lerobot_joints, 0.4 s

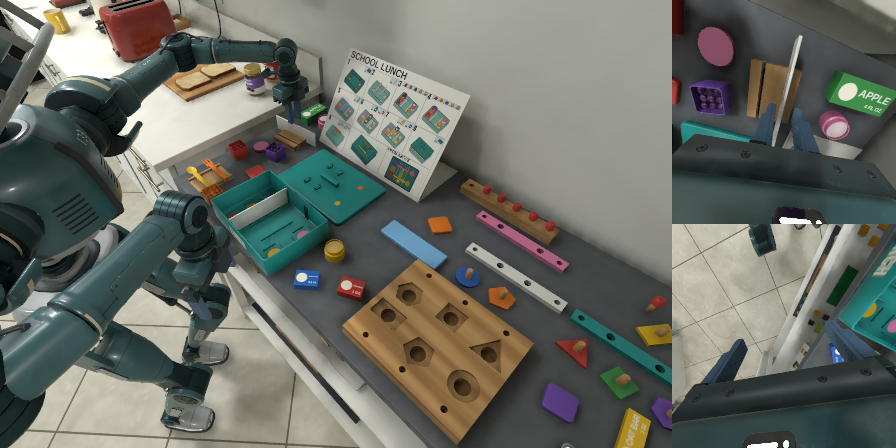R joints 110 42 -103 119 -77 83 -96, 379 -137 129, 0 1 -100, 16 99 0, 110. L joints 98 75 -101 76 93 -88 -38, 448 540 81, -1 0 -100, 62 78 0, 24. Torso joints 374. Base. Camera 641 -516 730, -5 67 -74, 100 3 -3
{"right_j1.pos": 110.1, "right_j2.pos": 41.6, "right_j3.pos": -103.5, "right_j4.pos": 118.7, "right_j5.pos": -76.5, "right_j6.pos": 82.8, "right_j7.pos": -96.2, "right_grip.pos": 100, "left_j1.pos": 98.2, "left_j2.pos": 74.8, "left_j3.pos": -100.9, "left_j4.pos": 75.9, "left_j5.pos": 92.6, "left_j6.pos": -87.9, "left_j7.pos": -37.8, "left_grip.pos": 22, "t1.pos": 374.4, "forward.pos": 0.0, "left.pos": 0.0, "turn_left.pos": 0.0}

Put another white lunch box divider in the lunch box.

{"right_j1.pos": 110.1, "right_j2.pos": 41.6, "right_j3.pos": -103.4, "right_j4.pos": 118.7, "right_j5.pos": -76.6, "right_j6.pos": 82.8, "right_j7.pos": -96.1, "right_grip.pos": 100, "left_j1.pos": 93.9, "left_j2.pos": 74.6, "left_j3.pos": -101.7, "left_j4.pos": 75.8, "left_j5.pos": 92.7, "left_j6.pos": -82.8, "left_j7.pos": -37.7, "left_grip.pos": 18, "t1.pos": 374.4, "forward.pos": 0.0, "left.pos": -0.2, "turn_left.pos": 0.0}
